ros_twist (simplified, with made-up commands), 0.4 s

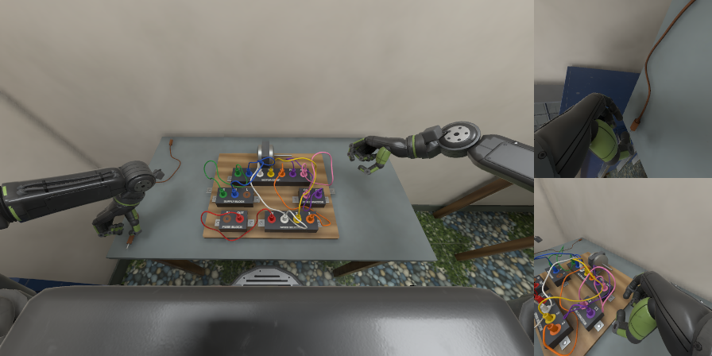R 429 -262 151, -25 54 -80, 91 40 -1, 12, tips 17 28 106, 17 66 108, 6 44 74, -10 41 66, -21 39 60. L 250 427 34, -60 -3 -80, -4 -100 7, 12, tips 18 -28 107, 17 -66 108, 7 -44 74, -10 -40 66, -21 -39 60. Base. Head 0 56. Camera 93 0 587, 56 0 -83, 0 -100 0

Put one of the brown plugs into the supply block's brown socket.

right_twist: {linear: {x: 0.000, y: 0.000, z: 0.000}, angular: {x: 0.00, y: 0.00, z: 0.00}}
right_gripper: {position: 0.012}
right_thumb: {thumb_x: 0.000, thumb_y: 0.000, thumb_z: 0.000}
right_index: {index_x: 0.000, index_y: 0.000, index_z: 0.000}
right_middle: {middle_x: 0.000, middle_y: 0.000, middle_z: 0.000}
right_ring: {ring_x: 0.000, ring_y: 0.000, ring_z: 0.000}
right_little: {little_x: 0.000, little_y: 0.000, little_z: 0.000}
left_twist: {linear: {x: -0.005, y: -0.001, z: -0.030}, angular: {x: 0.01, y: 0.03, z: 0.04}}
left_gripper: {position: 0.012}
left_thumb: {thumb_x: 0.000, thumb_y: 0.000, thumb_z: 0.000}
left_index: {index_x: 0.000, index_y: 0.000, index_z: 0.000}
left_middle: {middle_x: 0.000, middle_y: 0.000, middle_z: 0.000}
left_ring: {ring_x: 0.000, ring_y: 0.000, ring_z: 0.000}
left_little: {little_x: 0.000, little_y: 0.000, little_z: 0.000}
cmd_vel: {linear: {x: 0.000, y: 0.000}, angular: {z: 0.000}}
head: {pan: 0.00, tilt: 0.00}
